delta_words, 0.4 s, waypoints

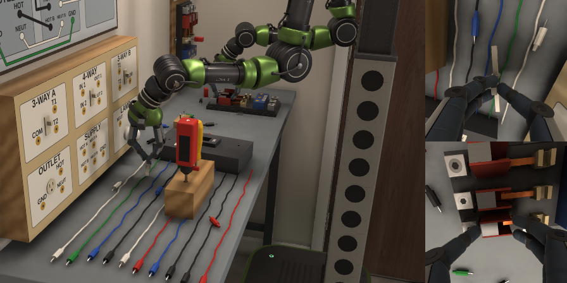R 67 584 1902, 3 100 -1, 97 -3 -25, 45, tips 0 -31 145, 12 31 147, -12 32 147. L -151 576 1304, 5 100 0, -99 5 10, 0, tips 0 9 145, 12 -5 147, -12 -9 147. Base. Camera 1492, 1 38 93, 100 -4 0

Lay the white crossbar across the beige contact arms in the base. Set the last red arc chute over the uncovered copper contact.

R up 25 tipaway 0 open 26t500487500i500511500m500511500 L right 0t500495498i500503499m500507497 B500500500
